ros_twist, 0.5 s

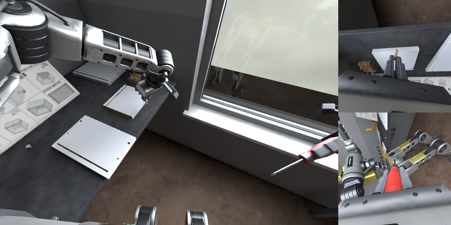R 280 -342 952, -39 85 -34, 19 -29 -94, 27. L 518 140 878, 22 40 -89, -79 61 8, 6. Base. Head 5 50. Camera 116 6 1277, 63 5 -77, 9 -100 0

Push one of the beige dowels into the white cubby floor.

right_twist: {linear: {x: 0.000, y: 0.000, z: 0.000}, angular: {x: 0.00, y: 0.00, z: 0.00}}
right_gripper: {position: 0.017}
left_twist: {linear: {x: -0.286, y: 0.025, z: -0.002}, angular: {x: 0.33, y: -0.22, z: 0.67}}
left_gripper: {position: 0.000}
cmd_vel: {linear: {x: 0.000, y: 0.000}, angular: {z: 0.000}}
head: {pan: 0.00, tilt: 0.00}
